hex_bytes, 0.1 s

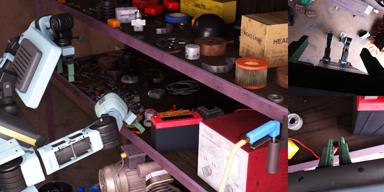R -23 921 1855, 58 76 30, 46 -1 -89, 11. L -319 648 1796, 0 100 -1, 50 -1 -86, 110. Camera 977, 0 38 92, 100 1 0

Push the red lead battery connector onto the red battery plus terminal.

85781670C8148057E6FF9800800800800800800000
